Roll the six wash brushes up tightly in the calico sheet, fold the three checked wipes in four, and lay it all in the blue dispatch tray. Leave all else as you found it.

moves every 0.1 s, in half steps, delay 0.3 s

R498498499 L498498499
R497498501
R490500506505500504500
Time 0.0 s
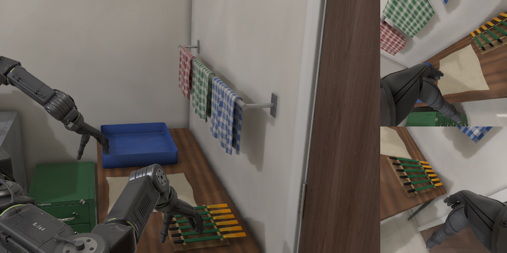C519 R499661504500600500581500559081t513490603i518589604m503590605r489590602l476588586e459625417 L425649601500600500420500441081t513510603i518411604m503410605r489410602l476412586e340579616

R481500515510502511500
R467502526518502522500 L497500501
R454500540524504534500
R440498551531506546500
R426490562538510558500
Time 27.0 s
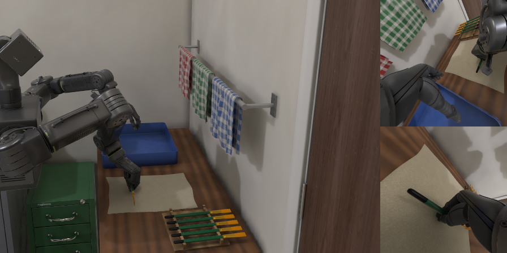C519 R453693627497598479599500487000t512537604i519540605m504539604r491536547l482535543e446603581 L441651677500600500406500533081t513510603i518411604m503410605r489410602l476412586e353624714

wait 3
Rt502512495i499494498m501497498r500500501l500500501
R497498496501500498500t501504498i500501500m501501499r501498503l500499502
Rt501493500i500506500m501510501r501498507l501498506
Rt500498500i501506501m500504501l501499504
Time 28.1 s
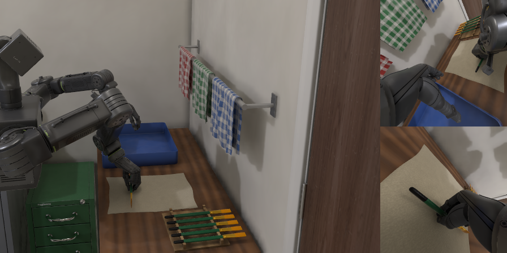C519 R452693627498598479599500487000t512533604i520544605m505545606r492534554l482533548e446603581 L441651677500600500406500533081t513510603i518411604m503410605r489410602l476412586e353624714

Ri500500501m500502500
Rt500497500i501499501m500504500
Rt500497500i501498501
Rt500496500i500501500m500504500
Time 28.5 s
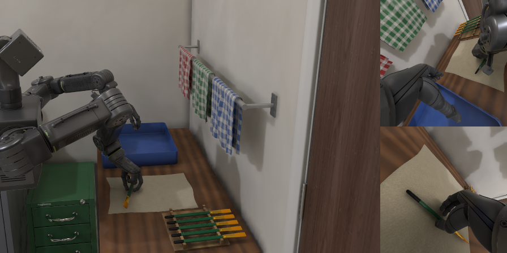C519 R453693627498598479599500487020t512524604i519560604m505554605r492534555l482532550e446603581 L441651677500600500406500533081t513510603i518411604m503410605r489410602l476412586e353624714

Rt500496500i500503500m500504500
Ri500504500
Ri500502500
R498498499
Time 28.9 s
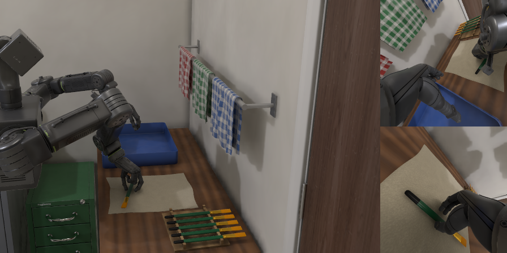C519 R452693627498598479599500487025t512521604i520558605m505558605r492534555l482532550e446603581 L441651677500600500406500533081t513510603i518411604m503410605r489410602l476412586e353624714

R499494497
R499490497
R499482497
R499474497
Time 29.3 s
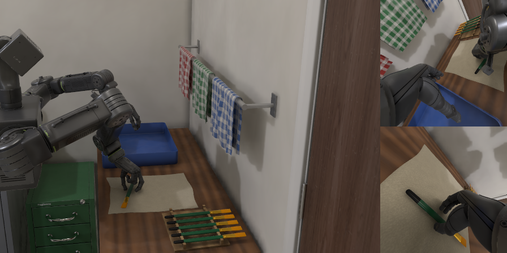C519 R452693627498598479599500487030t512519604i520561605m505561605r492534555l482532550e446603581 L441651677500600500406500533081t513510603i518411604m503410605r489410602l476412586e353624714

R502466496502498501500
R506464492503494499500t500501500i500501500
R513464482504484500500t501500500i500499500m500499500e516476461
R521466475506476501500t500501500e527480444
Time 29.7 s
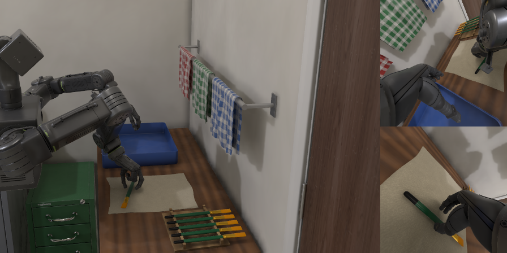C519 R452690627498598479599500487030t512519604i520561605m505561605r492534555l482532550e446601581 L441651677500600500406500533081t513510603i518411604m503410605r489410602l476412586e353624714

R527470466506468501500t500504499i500499500m500498499e538488425
R533472463508464502500t500501500m500499500e542494413
R535474459508460502500t500503500m500498500e531480413
R536476457508458502500t501507499i500497500m500496500r500500498l500501499e518464417
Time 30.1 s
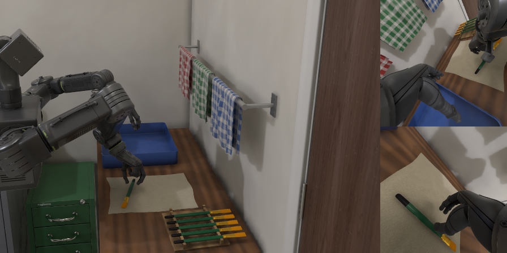C519 R455684624499598482600500496028t513519604i520560605m505560605r492534555l482532550e448597575 L441651677500600500406500533081t513510603i518411604m503410605r489410602l476412586e353624714

R536474457508458502500t500499500i500501500m501500500r499500500l500501500e511460417
R535474459508458502500t500504499i500498500m500498499e516478408
R532476462508462502500t500497501m500501501r500500501l500500501e524504400
R530480466508466502500m500500501e525520401
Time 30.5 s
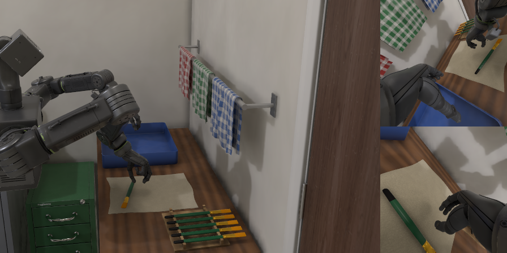C519 R461680618502599486598501518021t513524604i520559605m505557605r492534554l482533549e453594561 L441651677500600500406500533081t513510603i518411604m503410605r489410602l476412586e353624714

R522486473506474501500t500497501e518518420
R516490481504482500500
R508494488
hold
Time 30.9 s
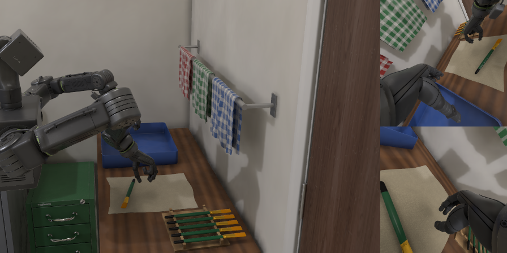C519 R467676613503600491592500539023t513522604i520557605m506557606r492534555l482533550e456592545 L441651677500600500406500533081t513510603i518411604m503410605r489410602l476412586e353624714

hold
hold
hold
hold
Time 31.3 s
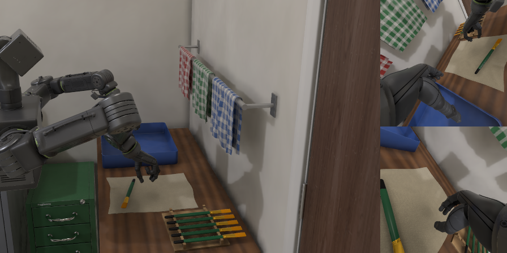C519 R468676611504600493590500544023t513522605i520557605m506557606r492534555l482533550e458593539 L441651677500600500406500533081t513510603i518411604m503410605r489410602l476412586e353624714

R494502499500502500500
R490504502502506501500
R481508507502514501500
R474512512504520500500t500499500i500501501m500501500
R465516517504528500500
R460520518506532501500
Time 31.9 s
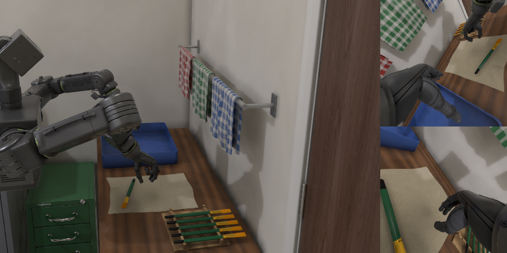C519 R468676611503600493590500543023t513522605i520557605m506557606r492534555l482533550e458594539 L441651677500600500406500533081t513510603i518411604m503410605r489410602l476412586e353624714

R457522519506534501500
R456524521506536501500e490508571
R455524520506536501500e480496579
R455524520506536501500e474492581
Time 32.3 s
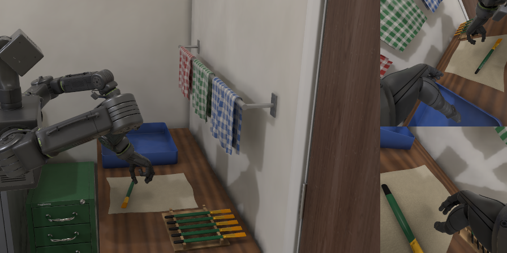C519 R462679614502600495596499528025t513521605i520558606m506558606r492534555l482533550e458596546 L441651677500600500406500533081t513510603i518411604m503410605r489410602l476412586e353624714

R458524518504534502500e478502569
R464524516504530502500e490524553
R472524511504522502500e499534535
R481526507504516502500e505538522
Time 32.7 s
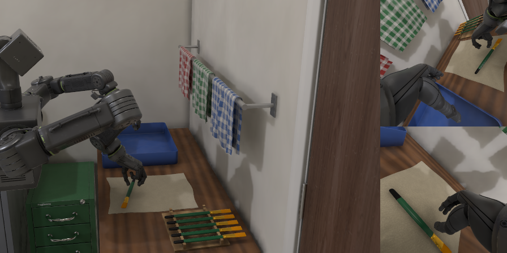C519 R455683618501600498600499508025t513521605i520558606m506558606r492534555l482533550e456596558 L441651677500600500406500533081t513510603i518411604m503410605r489410602l476412586e353624714

R490526502
R493526501
R496524498
R498522499
